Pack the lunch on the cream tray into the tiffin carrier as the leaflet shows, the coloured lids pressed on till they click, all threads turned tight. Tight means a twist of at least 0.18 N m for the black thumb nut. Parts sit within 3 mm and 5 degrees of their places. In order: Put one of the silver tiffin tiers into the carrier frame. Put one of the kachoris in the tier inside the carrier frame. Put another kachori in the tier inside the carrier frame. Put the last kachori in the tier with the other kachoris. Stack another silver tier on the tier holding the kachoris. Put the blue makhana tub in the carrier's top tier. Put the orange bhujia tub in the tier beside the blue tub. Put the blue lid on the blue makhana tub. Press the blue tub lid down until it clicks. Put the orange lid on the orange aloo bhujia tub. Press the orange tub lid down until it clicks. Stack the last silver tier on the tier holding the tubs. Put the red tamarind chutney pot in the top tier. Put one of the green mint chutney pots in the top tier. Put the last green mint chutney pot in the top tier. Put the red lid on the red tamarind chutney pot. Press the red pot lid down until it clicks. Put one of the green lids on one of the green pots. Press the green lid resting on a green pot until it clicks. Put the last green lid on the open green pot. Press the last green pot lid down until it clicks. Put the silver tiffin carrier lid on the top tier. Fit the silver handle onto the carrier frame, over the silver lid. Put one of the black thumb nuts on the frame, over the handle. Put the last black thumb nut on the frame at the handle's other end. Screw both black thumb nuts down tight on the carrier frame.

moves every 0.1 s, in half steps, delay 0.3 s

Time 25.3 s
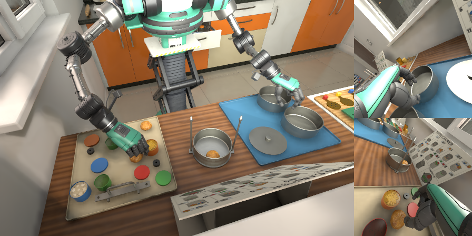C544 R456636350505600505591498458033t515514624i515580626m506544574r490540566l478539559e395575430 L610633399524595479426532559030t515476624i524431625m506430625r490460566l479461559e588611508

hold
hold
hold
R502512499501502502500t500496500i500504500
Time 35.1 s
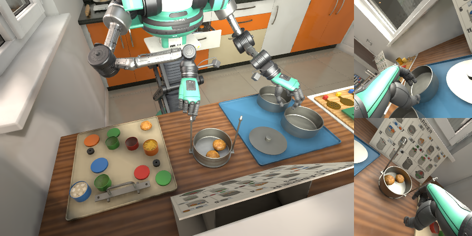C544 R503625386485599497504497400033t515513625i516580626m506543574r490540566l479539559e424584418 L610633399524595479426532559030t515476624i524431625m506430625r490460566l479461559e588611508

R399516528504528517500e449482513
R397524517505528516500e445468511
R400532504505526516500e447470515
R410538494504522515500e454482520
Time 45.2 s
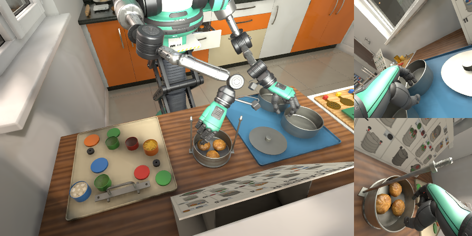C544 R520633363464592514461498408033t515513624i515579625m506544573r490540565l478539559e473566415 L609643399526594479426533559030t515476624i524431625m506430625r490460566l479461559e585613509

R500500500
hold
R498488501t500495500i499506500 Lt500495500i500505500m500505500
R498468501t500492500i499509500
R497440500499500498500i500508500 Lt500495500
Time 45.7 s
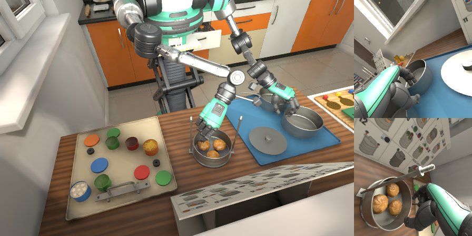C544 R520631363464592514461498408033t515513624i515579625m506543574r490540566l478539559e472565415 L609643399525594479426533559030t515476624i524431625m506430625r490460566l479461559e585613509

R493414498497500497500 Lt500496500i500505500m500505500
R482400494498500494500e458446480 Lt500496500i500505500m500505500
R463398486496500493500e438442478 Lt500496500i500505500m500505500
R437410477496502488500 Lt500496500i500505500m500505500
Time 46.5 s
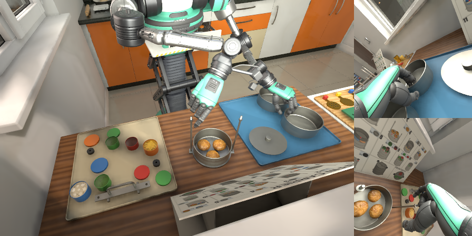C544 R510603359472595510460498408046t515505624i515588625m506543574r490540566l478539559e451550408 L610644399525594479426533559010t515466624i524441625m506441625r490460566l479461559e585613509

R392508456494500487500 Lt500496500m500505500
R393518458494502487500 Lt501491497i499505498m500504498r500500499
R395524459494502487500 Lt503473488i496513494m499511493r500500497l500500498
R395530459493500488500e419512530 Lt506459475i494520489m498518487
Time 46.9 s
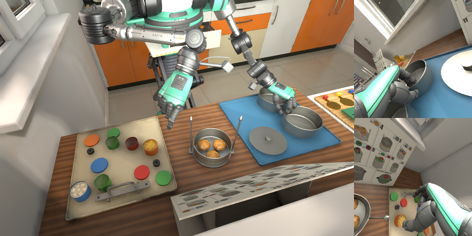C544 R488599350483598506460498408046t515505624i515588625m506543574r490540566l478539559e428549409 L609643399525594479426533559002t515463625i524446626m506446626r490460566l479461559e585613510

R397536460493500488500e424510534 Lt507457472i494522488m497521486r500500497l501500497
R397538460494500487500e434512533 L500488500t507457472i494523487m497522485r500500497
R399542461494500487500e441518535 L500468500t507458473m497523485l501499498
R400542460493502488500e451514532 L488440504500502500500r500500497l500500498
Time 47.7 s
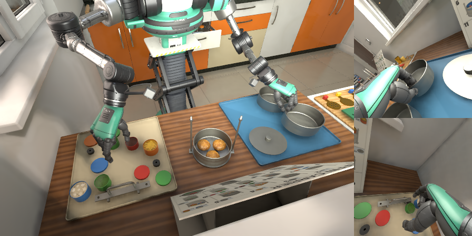C544 R446614332501600497459498409046t515505624i515588625m506543574r490540566l478539559e399555421 L607635400525595479427532560000t515459623i524448625m507447625r491460560l479460555e587611510

R410558465493500488500 L400450533500510500500
R419556468494502489500 L395460526500512500500r500499499l500499498
R434550473495502491500 L391466522500514500500
R452540480495500491500 L389474513500516500500e474510475
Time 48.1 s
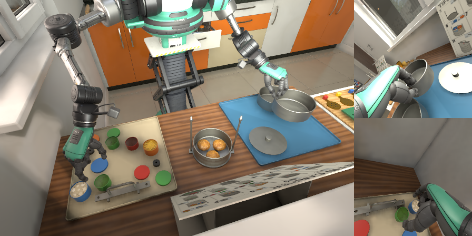C544 R426626324510599493459498409046t515505624i515588625m506543574r490540566l478539559e395559425 L591621406524594477431533564000t515459623i524448625m507447625r490459558l479459553e586612511

R466530487 L387480504500518500500i494523488r500499499e469510466
R481518492497500497500 L385486496500520500500e463510461
L386492484500520500500e456510456
L389496475500522500500e455506454
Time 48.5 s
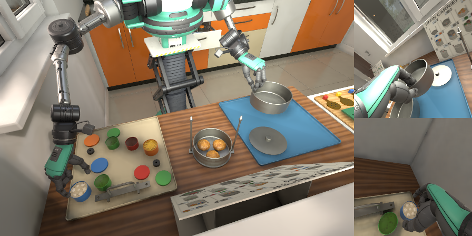C544 R413636318517598490458498409046t515505624i515588625m506543574r490540566l478539559e397563425 L569614410521594474438533571000t515459623i524448625m507447625r490459557l478458551e580615506

L393504464500524500500e456504456
R500500500 L399512456498526501500e461500459
L407522449498528501500
L423530450498528501500
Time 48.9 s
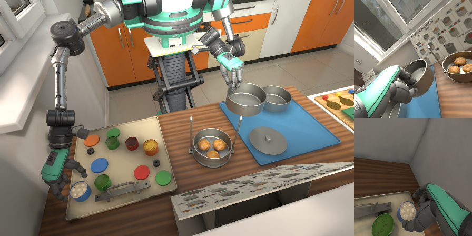C544 R411637318518598489458498409046t515505624i515588625m506543574r490540566l478539559e397564424 L545613406517594472450533580000t515459623i523448625m507447625r490458556l478458551e571616496

L441538456498526501500
L462538469498522501500
L480534482498516501500
L495524494498508501500
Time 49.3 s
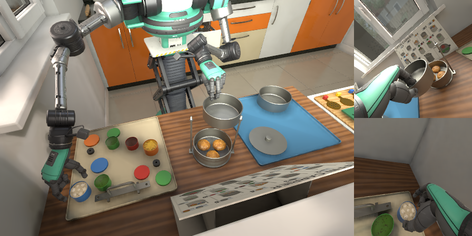C544 R411638317518598489458498409046t515505624i515588625m506543574r490540566l478539559e397564424 L526618395512594469466533588000t515459623i523448625m507447625r490458556l478458551e565616490

hold
hold
L500498500
hold
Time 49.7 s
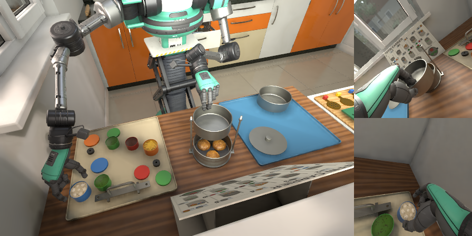C544 R411637317518598489458498409046t515505624i515588625m506543574r490540566l478539559e397564424 L522624391508594468474533591000t515459623i523448625m507447625r490458556l478458551e565616491

R500508503 L501502492498502501500t507459474m497523484r500499500
R501524507498502501500 L501508476
R502536509497502503500 L501510460500502503500
R501536504 L501510450
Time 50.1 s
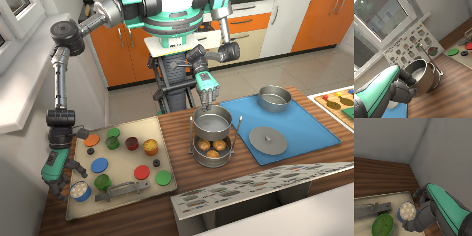C544 R411637317518598489458498409046t515505624i515588625m506543574r490540566l478539559e397564424 L522624391508594467474533591000t515459623i523448625m507447625r490458556l478458551e565616491

R501526502 L501506448e492486468
L499504452e491484466
L499506464
L499512483
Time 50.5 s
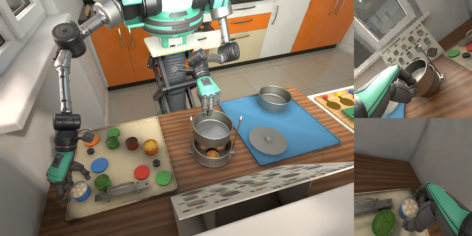C544 R411644318517598488458496410046t515505624i515588625m506543574r490540566l478539559e398566424 L522627383506594468475533591000t515459623i523448625m507447625r490457556l478458551e563614485

R500498500 L500514497
hold
L501502502
hold
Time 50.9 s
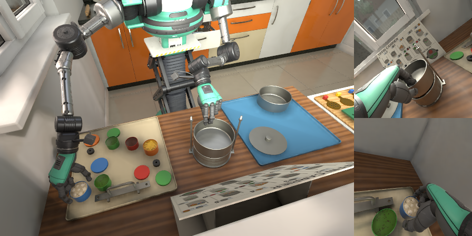C544 R412645319517598488458496410046t515505624i515588625m506543574r490540566l478539559e398567424 L522629376506594468475533591000t515459623i523448625m507447625r490457556l478458551e562613482

hold
L500494503501500502500
L500492503
L498496501501500502500
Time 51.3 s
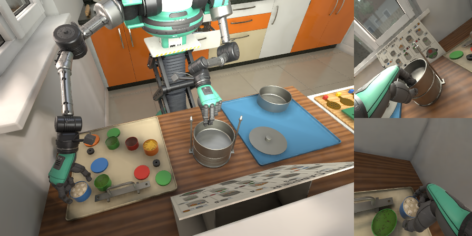C544 R412645318517598488458496410046t515505624i515588625m506543574r490540566l478539559e399567424 L522630376506594467475533591000t515459623i523448625m507447625r490457556l478458551e562613483

L498504501
L498506501
hold
hold
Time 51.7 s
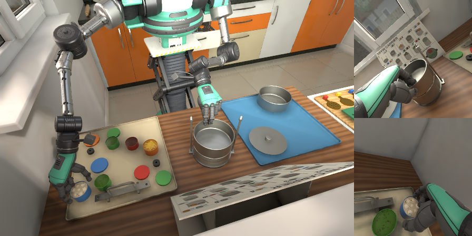C544 R412645318517598488458496410046t515505624i515588625m506543574r490540566l478539559e399567424 L522630377505595468475532591000t515459623i523448625m507447625r490457556l478458551e562613483

Rt500506500i500494500 Lt503477490i497512495m498513493
Lt500501500i500501500m500501500
R499498498t500506500i500494500 Li500499500m501499500
Rt500505500i500494500 L501502502t501501500i500499500m503498500
R500498500i500495500 Lt500501499i500498499m501498499
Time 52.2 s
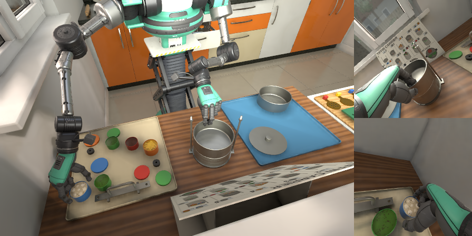C544 R412645319517598488458496410042t515507624i515586625m506543574r490540566l478539559e399567424 L522630377505595468475532591000t514460624i523447626m504447625r490457556l478458551e562613483

Rt500499500i500499500 Lt500502500i500498500m500498500
Rt500503500i500496500m500500499r500500499l501500499 Lt500509500i500490499m500491499r500501502l500500502
Rm500500497r500500498l501500498 Lt500513501i500487500m500489500r500502506l500501503
Rt500505500r500500497l501500497 Lt500509501i500490500r500501505l501503504
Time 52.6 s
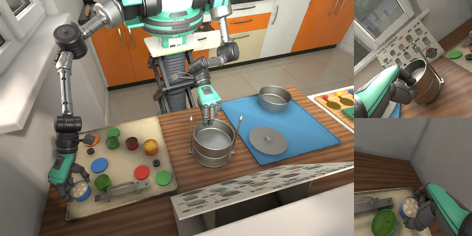C544 R411645318517598488458496410036t515511624i515581625m506543574r490540566l478539559e399567424 L522630377505595468475532591003t515462624i523445626m506444625r490457556l478458551e562613483

Rt501506500i500496500m500500497r500500497 Lr500501503l501502505
Rm500500497l500501498 Lr500500502l500500503
Rr500501498 L500496500r500500502l500500503
Rt500504500 L500480500
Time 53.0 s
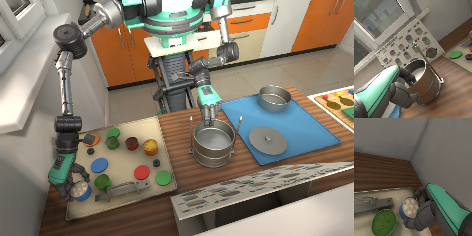C544 R411645318517598488458496410036t515511624i515580625m506544571r490540563l479539557e399567424 L522630377505595468475532591025t515473624i523433625m506434625r490459561l479460555e562613483

R500494500 L501460502502498499500r500500502l501501502
R503478500 L513438510502490499500r500500502e505488483
R509458498501498502500 L526426523500482500500l500500501e524480478
R530440496501494502500e494472499 L551440544500474500500r500500502e536486497
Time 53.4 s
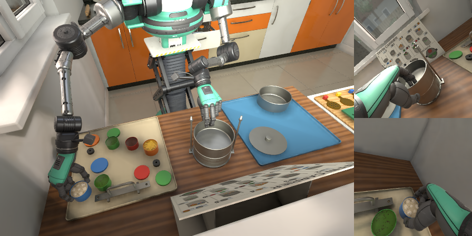C544 R411645318517598488458496410035t515512624i515580625m506544569r490541561l479540555e398567424 L522628377505595468475532591026t515474625i523433626m506433625r490459563l479461558e562612482

R560430495500492500500 L571466558500468500500r500501501e536502522
R583432494500490500500 L583488567500468500500e531516542
R596444494502490499500 L585502570500470497500e526524554
R604454495502490499500 L584510568500472497500e527520561
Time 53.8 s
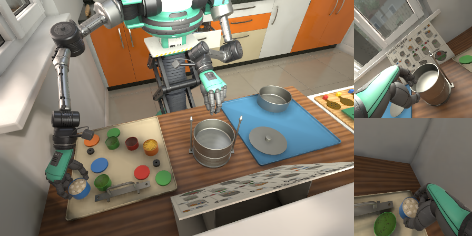C544 R416636318517598488460496408035t515512624i515580625m506544569r490541561l479540555e397562424 L530615383510595470462532587026t515473625i523433626m506433625r490459565l478461559e568610482

R608462500500490500500 L584514568502472499500e532514562
R608466505500490500500 L584518568502472499500e536508563
R608470510500490500500 L584522568502474499500
R611470513502490499500 L586524567500474497500
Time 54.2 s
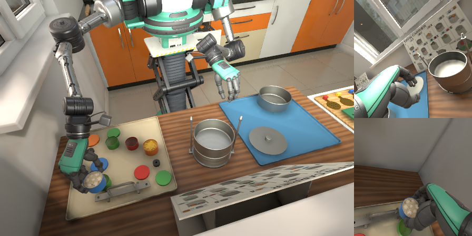C544 R436624317518598490467497406035t515512624i515580625m506544569r490541561l479540555e402559420 L547615398516595472445532577026t515473625i523433626m506433625r490460566l478461559e574614494

R610476518502490499500 L583528567502474499500
R609478522500492500500e538492480 L582528565502472499500
R607480526500492500500e540490480 L580530564502472499500e532490567
R606480532500490500500e542492481 L577532563502474499500e530484566
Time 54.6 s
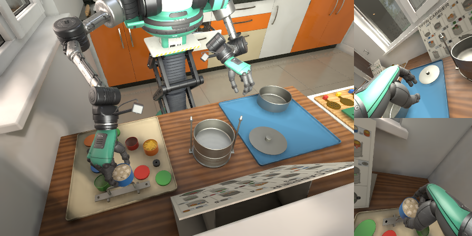C544 R460618319519598492474497404035t515512624i515580625m506544569r490541561l479540555e409558416 L565620412522595476431532565026t515473625i523433626m506433625r490460566l478461559e581615509

R607482536500490500500e541496484 L574532559500476497500
R604486542502490499500e543498483 L562532550500478497500
R604486545502490499500t499505500i501495500l500500499e544496485 L550528539502482499500
R600490550500490500500e545498486 L536522528502486499500
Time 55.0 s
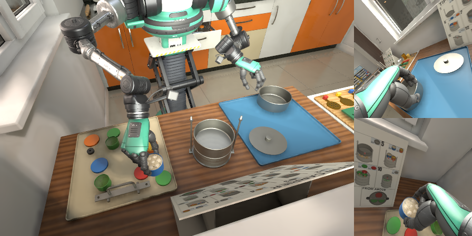C544 R482614325519598493480497402035t515512624i515580625m506544569r490541561l479540555e418557412 L582627426526595481420532551026t515473625i523433626m506433625r490460566l478461559e587612523

R598492554500490500500e545498489 L524514519502490499500
R596494558502490499500e548500489 L513506510
R595496559500490500500e548500492
R592500562500490500500e549502494
